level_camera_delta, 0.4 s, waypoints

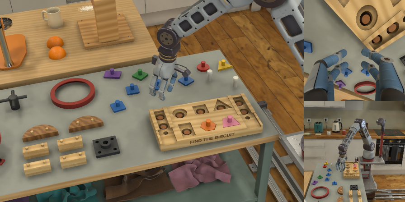R -13 1040 1362, -15 98 8, -49 0 -87, 34, tips 18 -25 146, 18 25 147, -18 25 146, -18 -24 146. Base. Camera 1126, -3 62 78, 100 5 0

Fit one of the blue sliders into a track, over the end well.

R385503605500446501499t500499500i500500500m500500500r500500500 B500500500
